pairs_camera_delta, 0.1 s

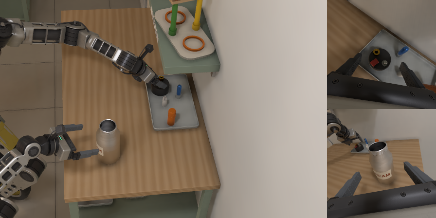R -259 102 1672, 76 -8 64, 52 66 -54, 110. L -29 -126 1976, 50 24 83, 56 64 -52, 98. Camera 1475, 7 -67 -74

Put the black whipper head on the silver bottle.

R: position x=+6 y=+1 z=+6 rotation rx=+0.2 ry=+0.8 rz=-0.7 | L: position x=+1 y=+3 z=+5 rotation rx=+0.0 ry=+0.1 rz=+0.1
